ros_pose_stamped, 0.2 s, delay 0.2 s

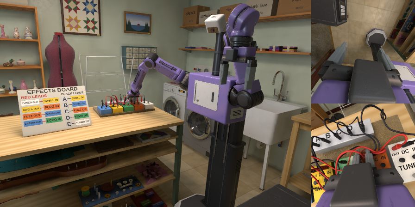R 243 -804 950, -9 -66 -74, -99 14 0, 17. L 383 394 1304, 0 0 -100, 0 -100 0, 94. Base. Camera 981 865 1413, -49 -83 -26, -86 50 3
right_pose: {position: {x: 0.2429, y: -0.8041, z: 0.9496}, orientation: {x: 0.612, y: -0.705, z: 0.236, w: 0.271}}
right_gripper: {position: 0.0175}
left_pose: {position: {x: 0.3833, y: 0.3936, z: 1.3037}, orientation: {x: -1.000, y: 0.000, z: 0.000, w: 0.000}}
left_gripper: {position: 0.0940}
base: {forward: 0.0000, left: 0.0000, turn_left: 0.000}

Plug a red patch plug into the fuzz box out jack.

right_pose: {position: {x: 0.2425, y: -0.8047, z: 0.9496}, orientation: {x: 0.612, y: -0.705, z: 0.236, w: 0.271}}
right_gripper: {position: 0.0000}
left_pose: {position: {x: 0.3831, y: 0.3940, z: 1.3036}, orientation: {x: -1.000, y: 0.000, z: 0.000, w: 0.000}}
base: {forward: -0.0001, left: 0.0000, turn_left: 0.000}
